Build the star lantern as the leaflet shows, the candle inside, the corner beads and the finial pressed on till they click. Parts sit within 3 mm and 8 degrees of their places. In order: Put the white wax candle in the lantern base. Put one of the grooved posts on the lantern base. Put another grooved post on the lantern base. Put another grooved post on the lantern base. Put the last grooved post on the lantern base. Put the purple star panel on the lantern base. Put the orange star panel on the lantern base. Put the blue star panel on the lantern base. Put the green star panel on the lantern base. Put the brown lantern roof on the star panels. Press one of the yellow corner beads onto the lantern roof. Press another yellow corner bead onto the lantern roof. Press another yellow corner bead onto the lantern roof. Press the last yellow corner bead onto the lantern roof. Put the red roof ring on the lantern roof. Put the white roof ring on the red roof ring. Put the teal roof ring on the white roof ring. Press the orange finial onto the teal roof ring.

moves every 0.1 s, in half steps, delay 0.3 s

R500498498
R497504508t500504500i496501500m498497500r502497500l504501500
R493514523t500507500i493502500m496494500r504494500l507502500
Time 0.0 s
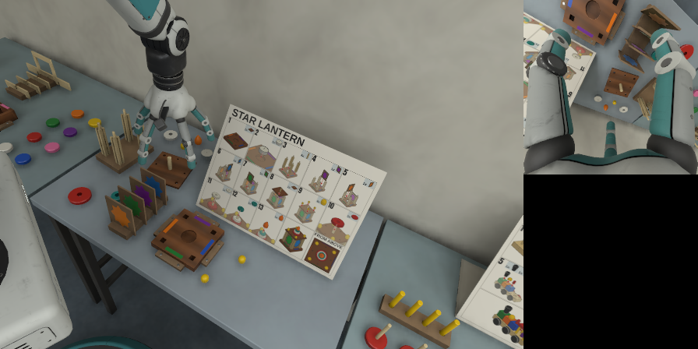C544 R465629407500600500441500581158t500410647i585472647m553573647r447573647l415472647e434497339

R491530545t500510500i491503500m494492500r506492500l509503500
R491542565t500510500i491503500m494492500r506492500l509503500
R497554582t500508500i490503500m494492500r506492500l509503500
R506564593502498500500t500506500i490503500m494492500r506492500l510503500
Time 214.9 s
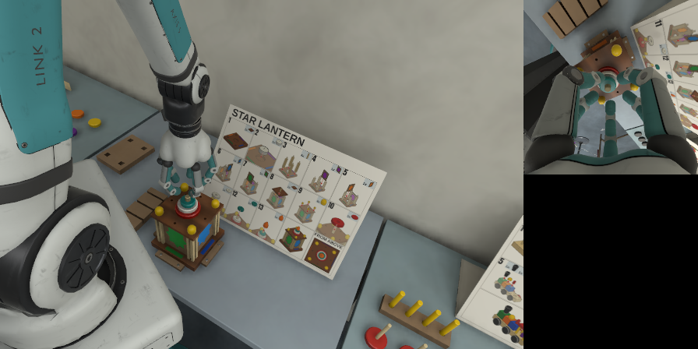C544 R477637381500600500592500461040t500472647i527491647m516523647r483523647l473491647e460490326

R477538614m502503501
R481538615
R485540615m502503501r498502501l498499501
R491542616i501499501
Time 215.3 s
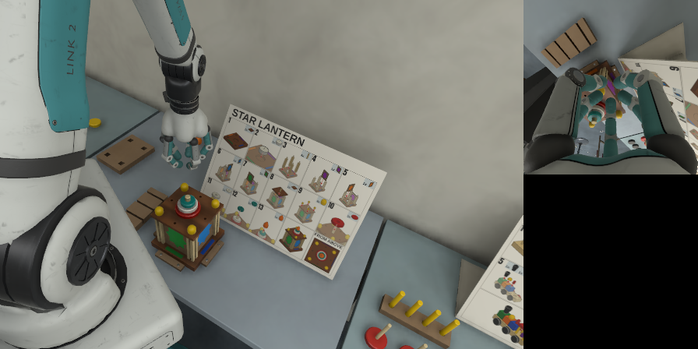C544 R473640404500600499592500461025t500478645i520494644m511516644r488517644l480494644e461497343

R497544616
R502546615
R506548613
R508548612
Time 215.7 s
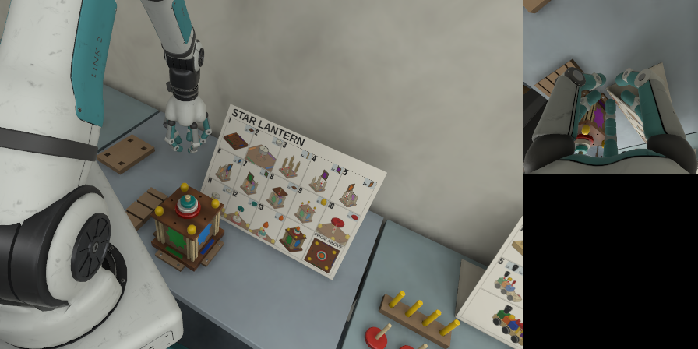C544 R469651432500600499592500461035t500474646i524492647m515520646r485520646l476492646e461511362

R508548608
R507544597
R505538581
R504532553
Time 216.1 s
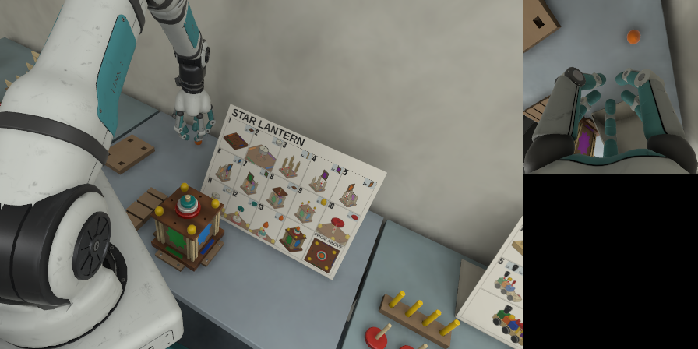C544 R470662457500600499592500461035t500474646i525492647m515520646r485520646l476492646e461531377

R503528528
R503514510
R502502502
hold
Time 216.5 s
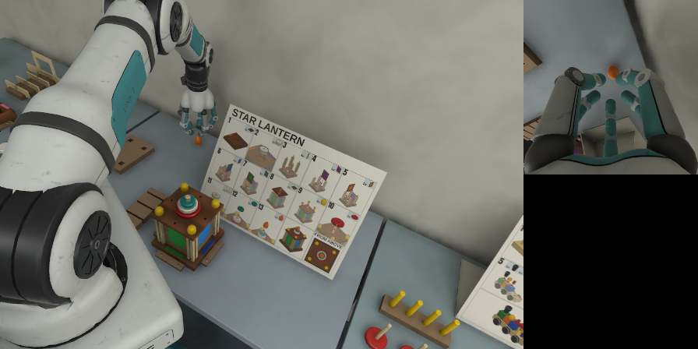C544 R471670473500600499592500461035t500474646i525492647m515520646r485520646l476492646e462552386

hold
R500512498
R500526498
R500534496
R500532498
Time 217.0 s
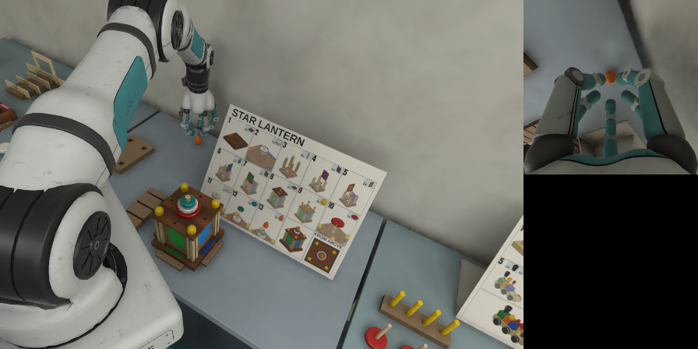C544 R471672474500600500592500461035t500474646i525492647m515520646r485520646l476492646e462555387

R500528496
R498522496t500501500i498501499m499499500r501499500l501500500
R498516496i497501498m499499499r501499499l502501499
R498508498t500505498i493503497m496495497r504495497l507502497
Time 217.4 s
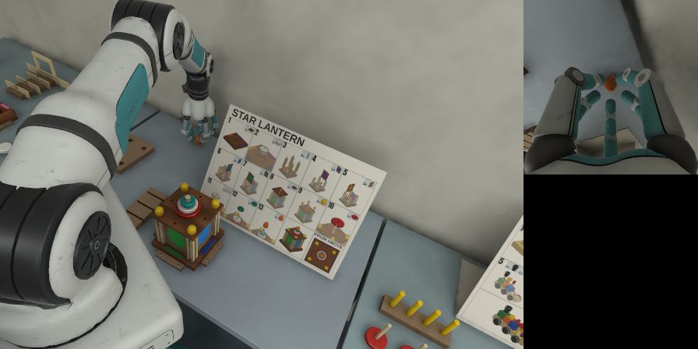C544 R471679474500600500592500461035t500474646i525492647m515520646r485520646l476492646e462561388

R500502498t500502500i499501500m499499500r501499500l502501500
Rt500502499i498501499m499498499r501498499l502501499
Rt500504498i495501498m497495498r504495498l505502498
Rt500501501i500500501m500500501r500500501l500500501
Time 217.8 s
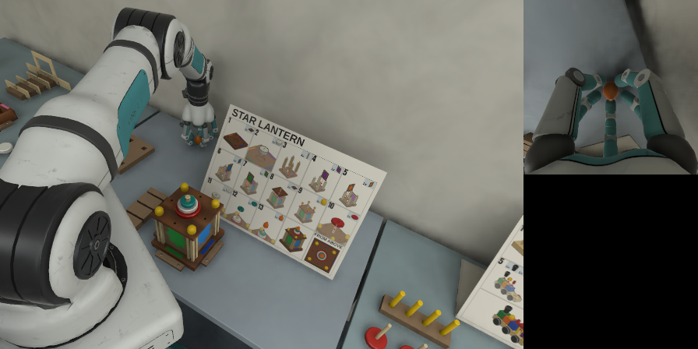C544 R471683474500600500592500461031t500476646i521493645m514519645r486519645l478493645e462564388

Rt500501502i500500502m500500502r500500502l501500502
Rt500497501i502499501m502502501r498502501l498499501
Rt500503498i495502498m497496498r503496498l505502498
Rt500508496i490503495m493491495r507491495l510503495
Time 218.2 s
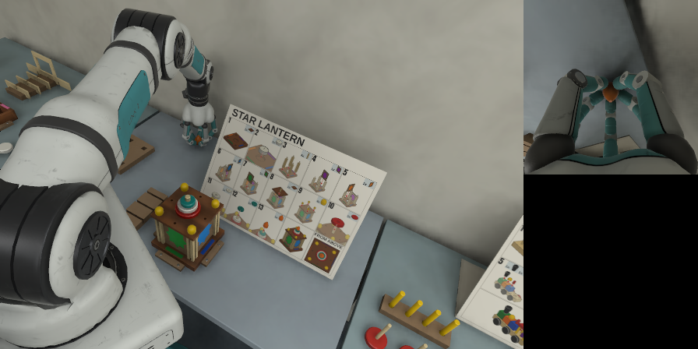C544 R471683474500600500592500461024t500480645i519494645m512516644r488516644l481494645e462564388

Rt500503501i499500501m499499501r501499501l501500501
Rt500498501i501500501m501502501r499502501l499500501
Rt500501499i496501498m498497498r502497498l504501498
Rt500505497i491503495m494493495r506493495l510503495
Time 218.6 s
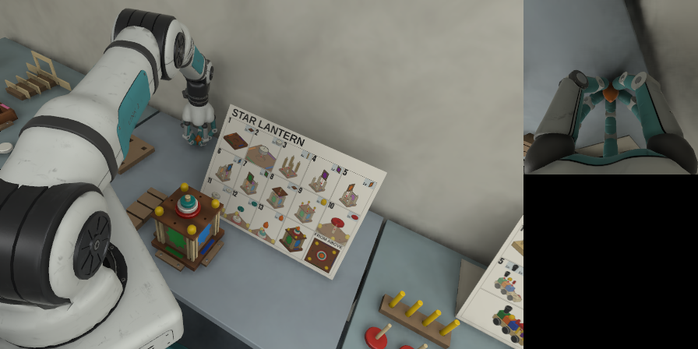C544 R471683474500600500592500461021t500481645i518494645m511515645r489515645l483495645e462564388

Rt500506496i490503494m494492495r506492495l510503494
Rt500505497i491503495l509503495
Rm495494496r505494496
hold
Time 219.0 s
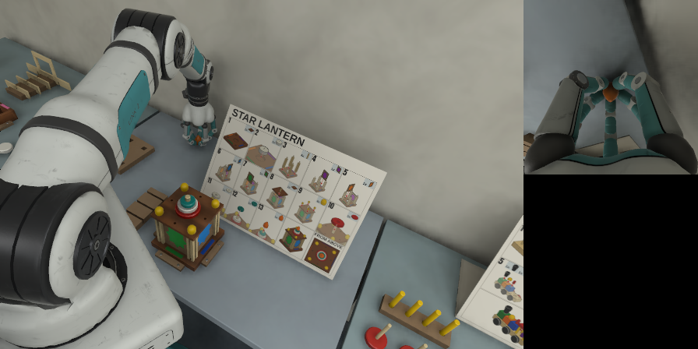C544 R471683474500600500592500461021t500481645i518494645m511515645r489515645l483494645e462564388

hold
hold
hold
R498496496
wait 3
R500484496
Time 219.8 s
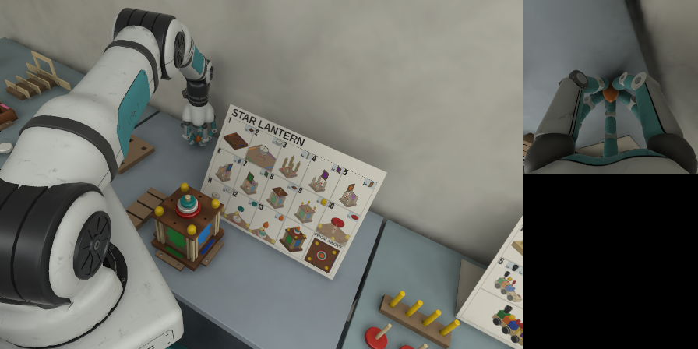C544 R471683474500600500592500461020t500481645i517495645m511514645r489514645l483495645e462564388

R501468492
R499456472
R496450447
R494446423
R494444405
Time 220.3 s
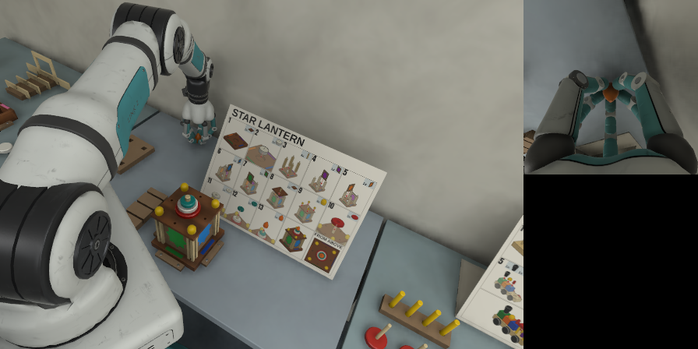C544 R471680474500600500592500461020t500481645i517495645m511514645r489514645l483495645e462561388

R494442393
R492440385
R495438379
R497438377
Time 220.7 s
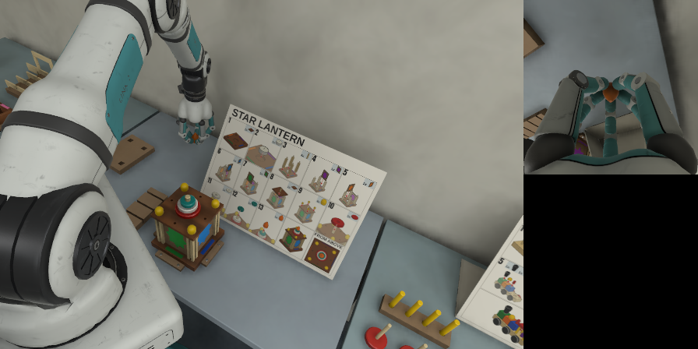C544 R470669459500600501592501461020t500481645i517495645m511514645r489514645l483495645e462539381

R501442377
R505444378
R511444379
R515444377
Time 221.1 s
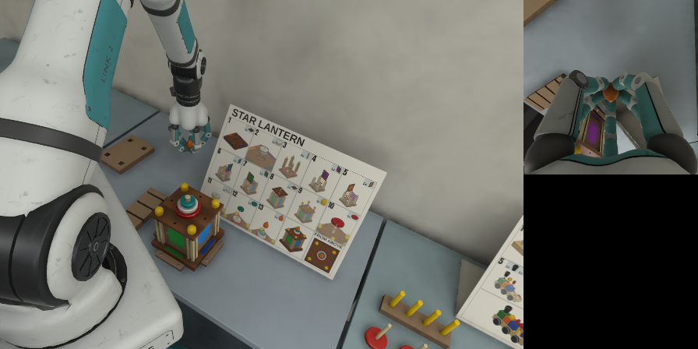C544 R470658437500600501592501461020t500481645i517495645m511514645r489514645l483495645e461516367

R517448377
R519450377
R520460388
R517474399
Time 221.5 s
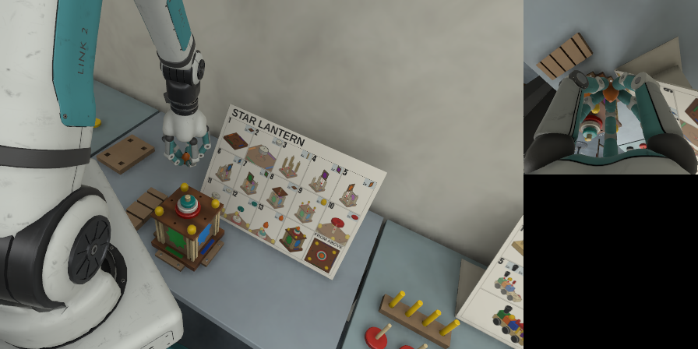C544 R472644408500600501592501461020t500481645i517495645m511514645r489514645l483495645e461499347

R512494425
R507508453
R505510476
hold
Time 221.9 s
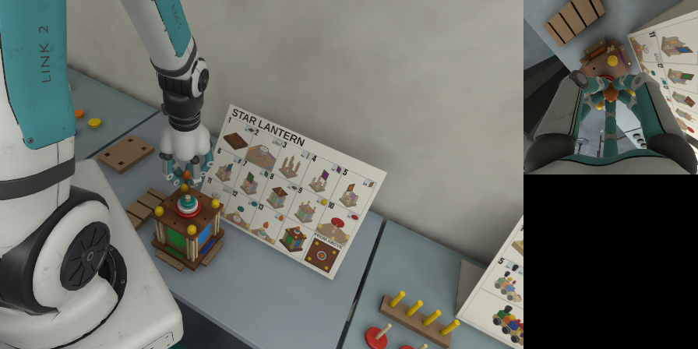C544 R476637386500600501592501461020t500481645i517495645m511514645r489514645l483495645e460490327

hold
hold
hold
hold
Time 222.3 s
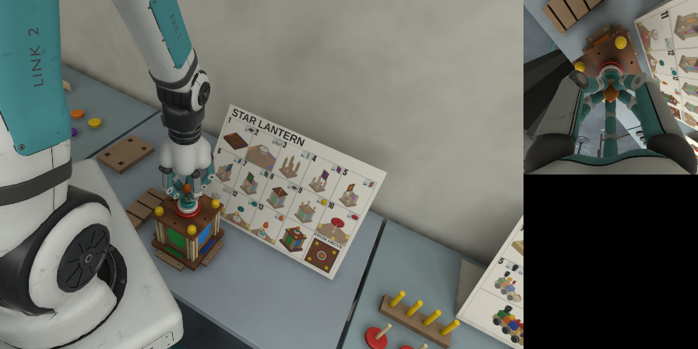C544 R477638377500600500592501461020t500481645i517495645m511514645r489514645l483495645e460489324

R500500498
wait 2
R500504498
R500508498
R500508498
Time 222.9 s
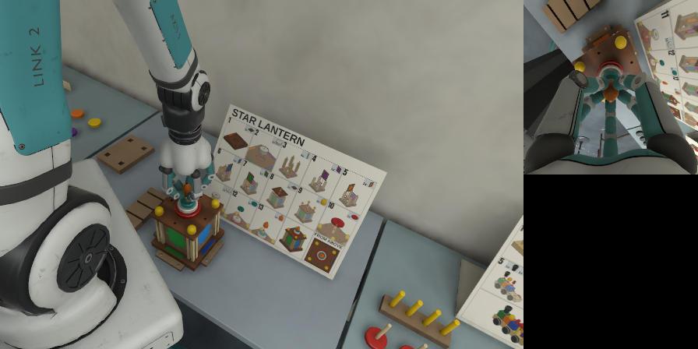C544 R477638377500600500592500461020t500481645i517495645m511514645r489514645l483495645e460490325

R500508498
R500508498
R500508498
R500508496
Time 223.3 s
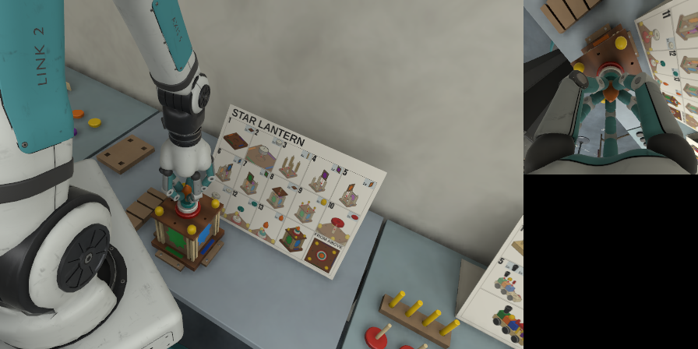C544 R477639377500600500592500461020t500481645i517495645m511514645r489514645l483495645e461490326

R500508496
Rt500504499i491502496m495493496
hold
R500500498
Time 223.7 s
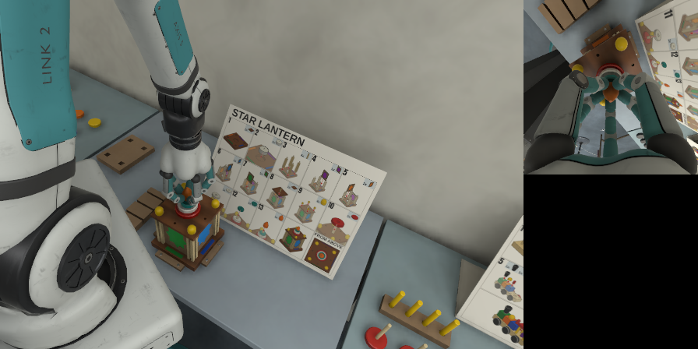C544 R477641377500600500592500461020t500481645i517495645m511514645r489514645l483495645e462491328

hold
Rt500506496i488503493m493491494r507491494l512504493
R500502498t500513492i479506486m487483487r513484487l521507486
R500506498t500518489i474508481m484479482r516479482l526508481
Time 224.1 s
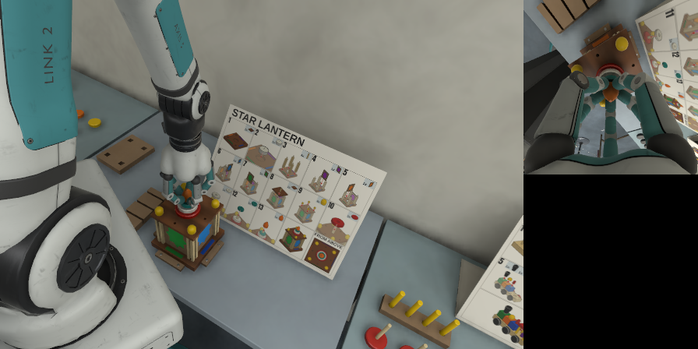C544 R477642377500600500592500461020t500481645i517494645m511514645r489514645l483495645e462491329

R500508498m484479482l526508481
R500512498
R500518498
R500522498t500518489i474508482
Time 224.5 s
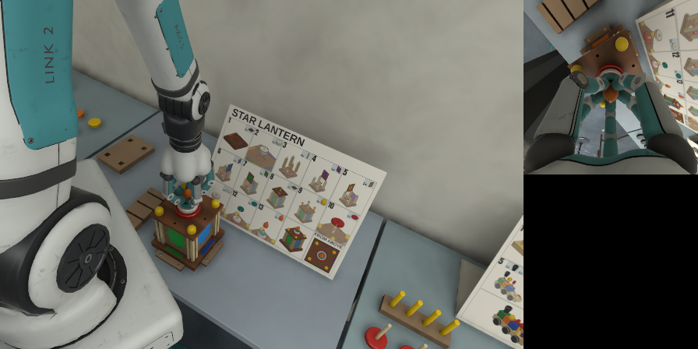C544 R477642377500600500592500461018t500482644i516495644m511513644r490513644l484495644e462491329

R500524496
R500528496
hold
hold
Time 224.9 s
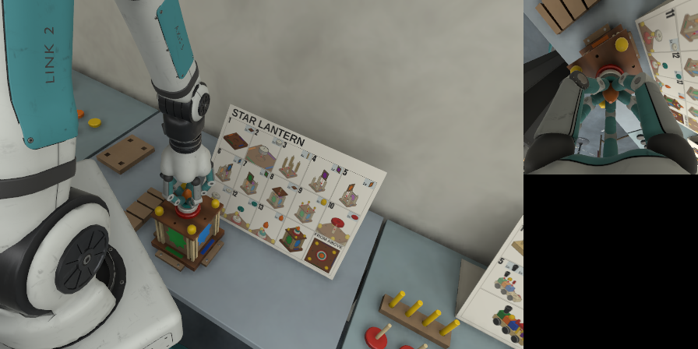C544 R477643377500600501592500461018t500483644i516495644m511513644r490513643l484496644e462491330

R500518498
R500510496
R500504496
R500498496
R500494498
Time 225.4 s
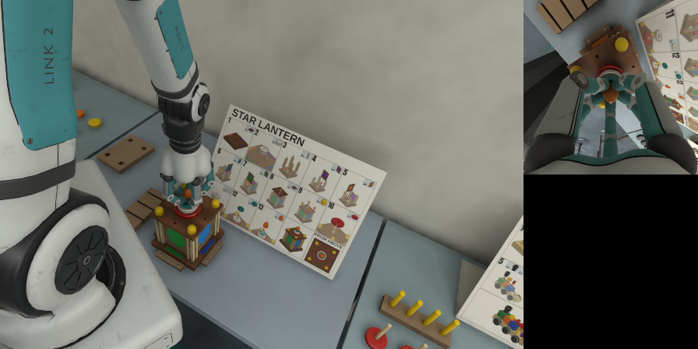C544 R477643377500600501592501461018t500483644i516495644m510513643r490513643l484495644e462492330

R500492498
hold
hold
hold
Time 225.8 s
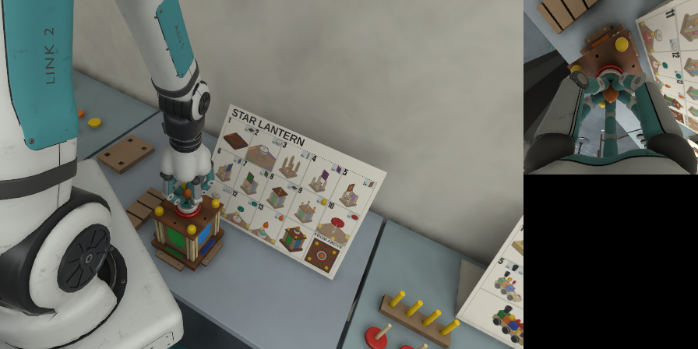C544 R477643377500600500592500461018t500482644i516495644m511513644r490513644l484495644e462491329

R500498496
R500500496
hold
R500502496t500514492i480507487m488484488r512484488l520506487
Rt500505497i493502496m495494496r504494496l507502496
Rt500499500i499500500m500501500r500500501l500500501
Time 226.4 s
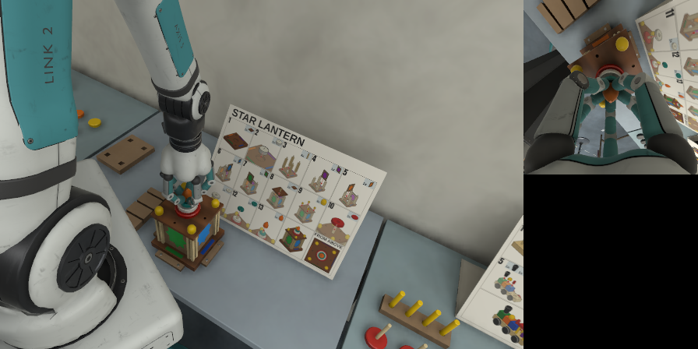C544 R477642377500600500592500461018t500482644i516495644m511513644r490513644l484495644e462491329

R500498498i501500500r500501500l499500500
Rm500500499
Rt500500499i500500499m500500499r500500499l500500499
R500498498
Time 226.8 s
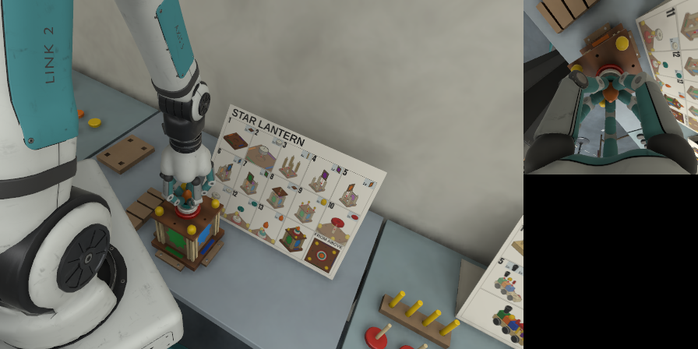C544 R477643377500600500592500461021t500481645i517494645m511514644r489514644l483495645e462491329

Rt500497499i503499499m502502499r498502499l497499499
Rt500496500i503499500m502502500r498503499
Rt500497500
Rt500498502i503499502m502503502r498503502l497499502
Rt500497502i504499502m502504502r498503503l496498502
Rm502504502r498503502l496498502
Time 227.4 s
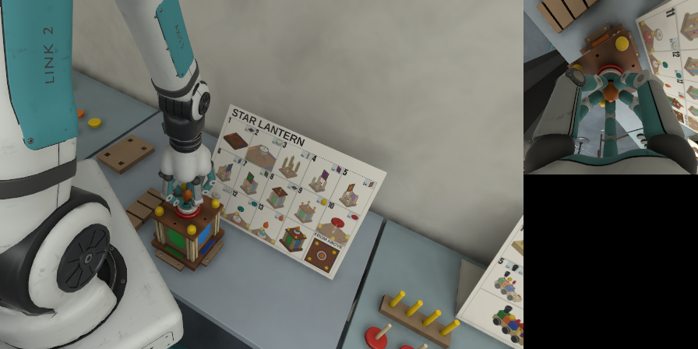C544 R477642377500600500592500461025t500478644i520494644m513516643r488516644l481494644e462491329

Rt500498501i503499501r499502501
Rm501502501r499502501l498499501
R500498498
R500488498t500499500
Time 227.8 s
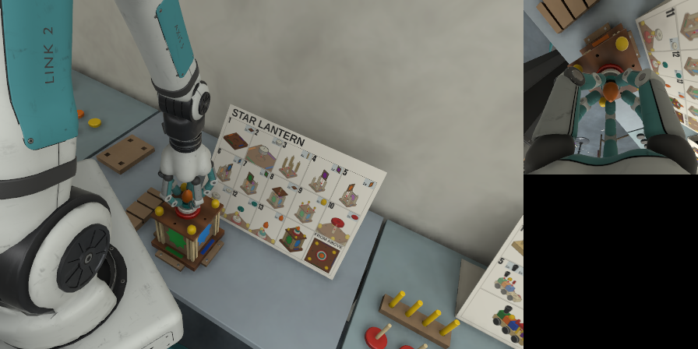C544 R477642377500600500592500461036t500474646i525492646m516521646r484521646l475492646e462491329

R500474498t500498500i502499500m501502500r499502500l498500500
R498462496t500495500i505498500m503504500r497504500l495499500
R498450496t500492500i508497500m505507500r495507500l492497500
R500432498t500490500i510497500m506509500r494509500l490497500
R500418498t500489500i511496500m506509500r493509500l489496500
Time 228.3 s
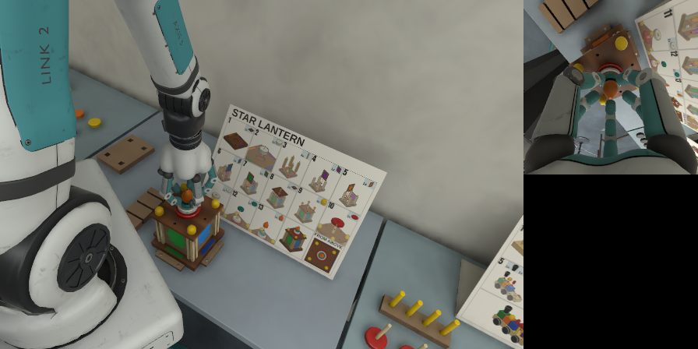C544 R477640377500600500592500461039t500472647i526492646m516522646r484522647l474491646e461490326

R500416498t500489500i511496500m507509500r493509500l489496500
R500424498t500489500i511496500m507509500r493509500l489496500
R500442498t500489500i511497500m507509500r494509500l489497500
R502460498t500493500
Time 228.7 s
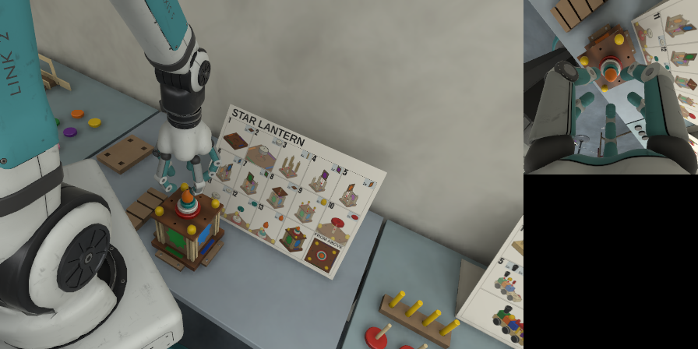C544 R477626377500600500592500461061t500461647i536488646m522531646r477531647l464488646e456487313

R502480498
Rm501502500l498499500
Rr499501500
hold
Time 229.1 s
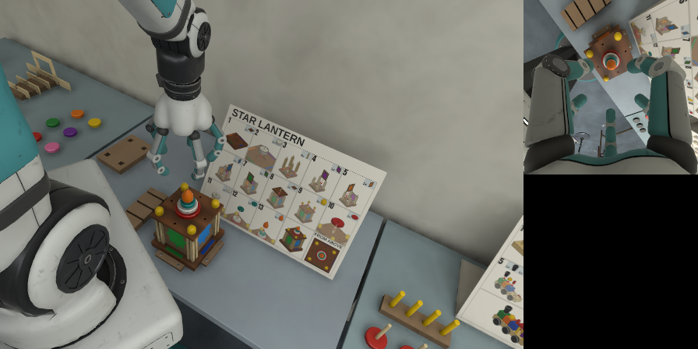C544 R477613377500600500592500461086t500448647i549484646m530541646r470541647l451484646e453486302

hold
hold
hold
hold
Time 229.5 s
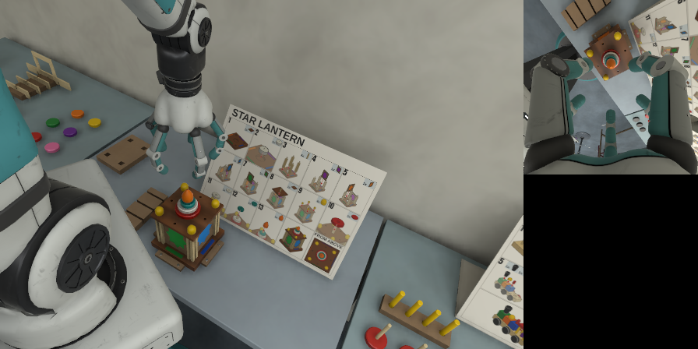C544 R477612377500600500592500461089t500447647i550484646m531543646r469542647l450484646e453486301

hold
hold
R500498498
hold
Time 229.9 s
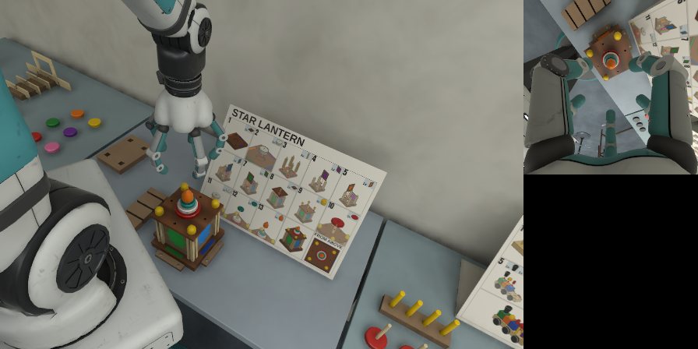C544 R477612377500600500592500461089t500447647i550484646m531543646r469542647l450484646e453486301

hold
hold
hold
hold
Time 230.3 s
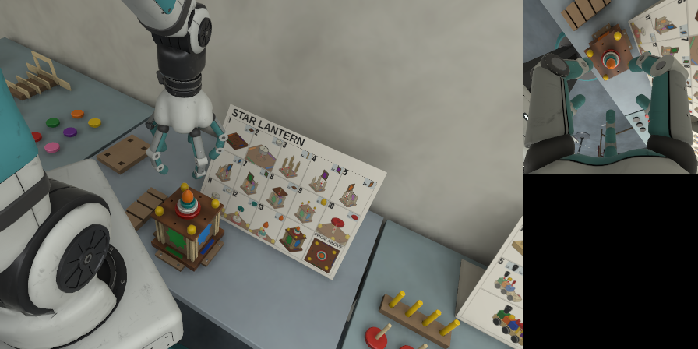C544 R477612377500600500592500461089t500447647i550484646m531543646r469542647l450484646e453486301

done
